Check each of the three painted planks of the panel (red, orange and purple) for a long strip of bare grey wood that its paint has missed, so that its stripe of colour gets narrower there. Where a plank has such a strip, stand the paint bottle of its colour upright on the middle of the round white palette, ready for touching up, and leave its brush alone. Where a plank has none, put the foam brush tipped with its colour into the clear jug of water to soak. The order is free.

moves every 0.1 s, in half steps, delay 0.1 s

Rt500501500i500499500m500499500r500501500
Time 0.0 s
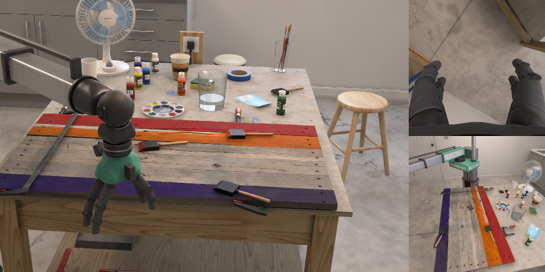C526 R458676511500600500574500567126t518426647i518574647m482574647r482426647e439614528

R501500516500498500500t500509500i500491500m500491500r500509500
R504500538500496500500t500512500i500488500m500488500r500512500
R504500566500494500500t500511500i500489500m500489500r500511500
R505500592500490500500t500508499i500490499m500490499r500510499
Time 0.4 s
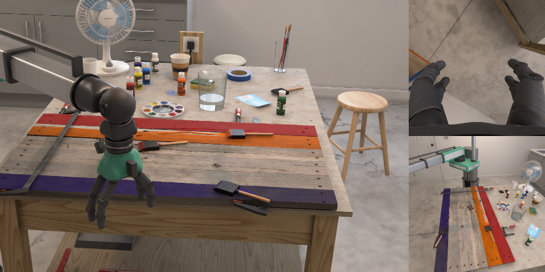C526 R458676519500600500572500569108t518438647i518562647m482562647r482438647e440614536

R506500608500488500500t500506500i500489500m500489500r500511500
R508500612500488500500t500505500i500489500m500489500r500511500
R509500610500488500500t500506500i500488500m500488500r500512500
R507500609500488500500t500507500i500489500m500489500r500511500
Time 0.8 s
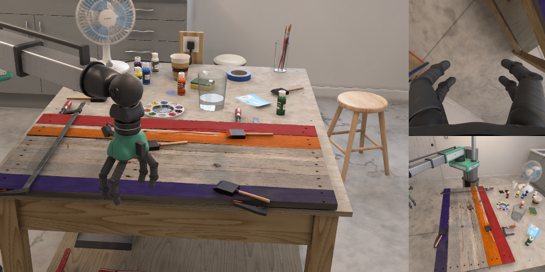C526 R460676544500600499566501575088t518445647i518549647m482549647r482451647e440614559

R507500609502488501500t500508500i500489500m500489500r500511500
R507500609503486500500t500508500i500488500m500488500r500512500
R507500609501486498500t500509500i500489500m500489500r500511500
R507500609500486500500t500509500i500495500m500495500r500505500
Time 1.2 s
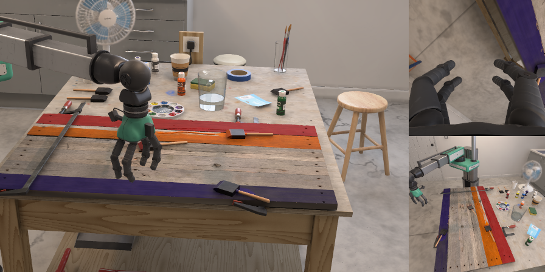C526 R462676568500600500558500582064t518455647i518536647m482536647r482464647e440614581

R507500609500486500500t500509500i500496500m500496500r500504500
R507500609500484500500t500501500i500497500m500497500r500503500
R506500610503484500500t500509498i500483496m500483496r500517496
R507500609503484500500t500504500i500499500m500499500r500501500
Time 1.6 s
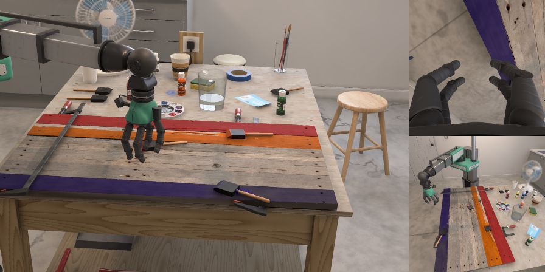C526 R463676593500600500548500588050t518463646i518529646m482529646r482471646e441614603

R507500606500484500500t500505500i500503500m500503500
R507500609500484500500
R507500609502484501500
R507500609502484501500r500498500
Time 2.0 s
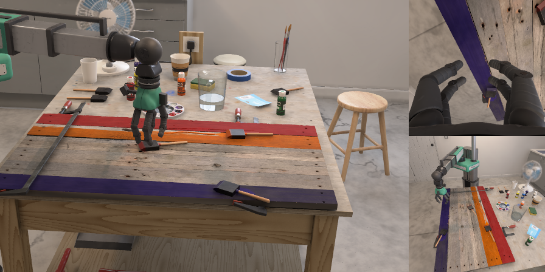C526 R465676617500600499536501593048t518468646i518531646m482531646r482469647e441614624

R507500609501482498500
R507500609501482498500
R507500609500482500500
R507500609502482501500
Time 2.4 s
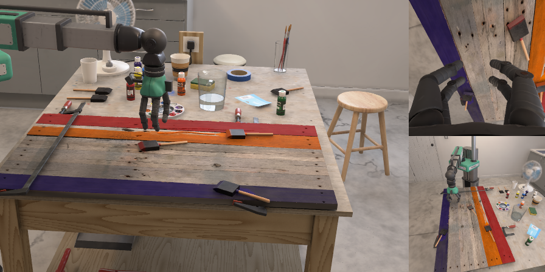C526 R467676641500600499523501597048t518468646i518532646m482532646r482468647e442614646

R507500609503482500500
R507500609501484498500
R507500609500484500500
R507500609502482501500
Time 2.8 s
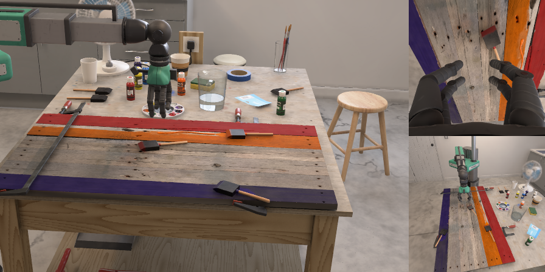C526 R469676666500600499510501599048t518468646i518532646m482532646r482468647e444614667

R507500609502482501500
R507500609501482498500
R507500609501482498500
R507500609502484501500
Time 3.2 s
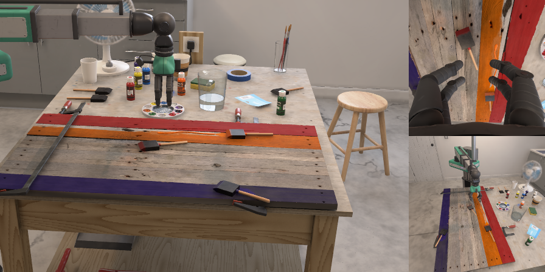C526 R470676690500600499496501600048t518468646i518532646m482532646r482468647e445614687

R507500609502484501500
R507500609500484500500
R507500609501484498500
R507500609503484500500
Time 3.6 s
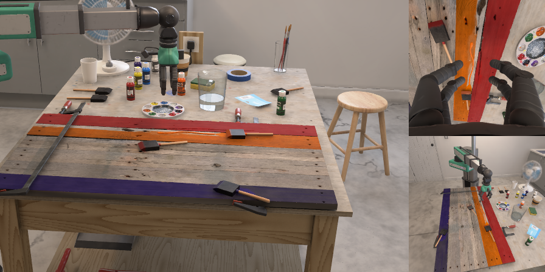C526 R472676715500600499484501599048t518468646i518532646m482532646r482468647e448614709

R507500609502484501500
R507500609500484500500
R507500609500484500500
R507500609502486501500
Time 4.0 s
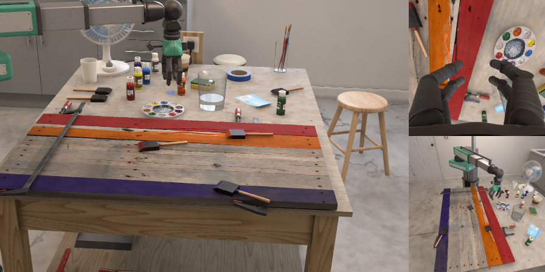C526 R474676739500600499471501596048t518468646i518532646m482532646r482468647e450614730

R507500609502486501500
R507500609501486498500
R507500609501488498500
R507500609502488501500
